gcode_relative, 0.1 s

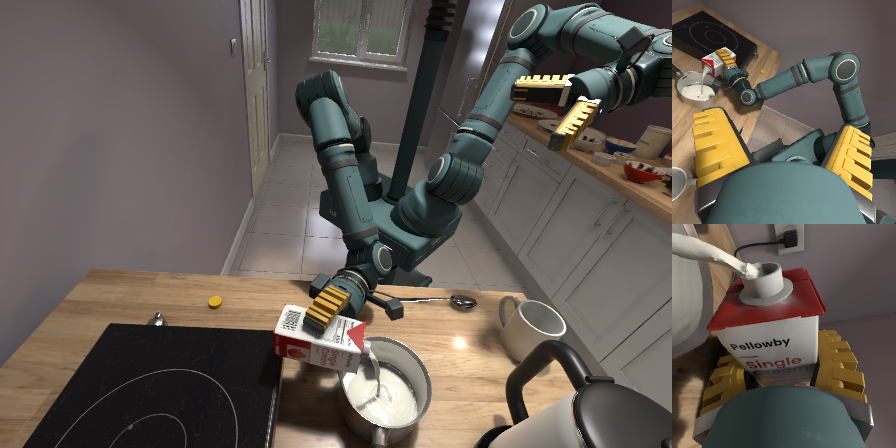R 616 250 127, 97 26 0, 0 0 100, 52. L 239 315 409, 61 -65 -45, -56 -76 33, 87. Camera 807 422 511, -63 -52 -58, -69 72 10

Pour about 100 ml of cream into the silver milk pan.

T1 G91 G1 X0.3 Y-0.1 Z0.3 A0.0 B0.0 C0.0 S43.1
